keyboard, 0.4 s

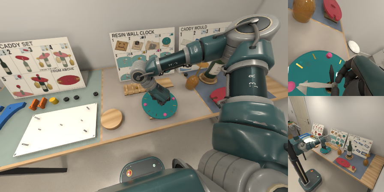R 87 440 297, 0 100 1, 97 0 -24, 2, tips 18 34 105, 18 58 107, 7 45 63, -10 43 56, -22 42 51. Base. Head -14 53. Camera 494, 0 80 60, 100 0 0

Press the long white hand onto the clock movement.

> r10 w1 x2
